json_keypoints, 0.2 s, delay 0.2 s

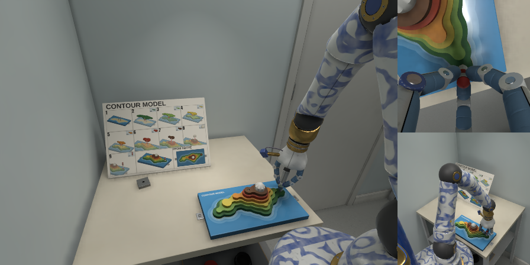R 394 -25 64, 7 6 -100, 66 -75 0, 8, tips 0 -13 146, 10 6 145, -10 6 146. Base. Camera -49 376 529, 86 -21 -46, -23 -97 1
{"arm": {"points": [386.5, -31.7, 183.5, 385.2, -14.3, 64.0, 403.4, -35.1, 63.9], "thumb": [0.0, -12.9, 145.9], "index": [10.0, 5.6, 145.3], "middle": [-9.6, 5.7, 145.5]}, "base": [0.0, 0.0, 0.000]}

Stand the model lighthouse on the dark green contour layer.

{"arm": {"points": [386.5, -31.7, 179.8, 387.9, -17.2, 60.3, 401.1, -32.3, 60.3], "thumb": [0.0, -1.6, 139.9], "index": [-3.3, -3.1, 137.2], "middle": [5.0, -2.8, 135.9]}}
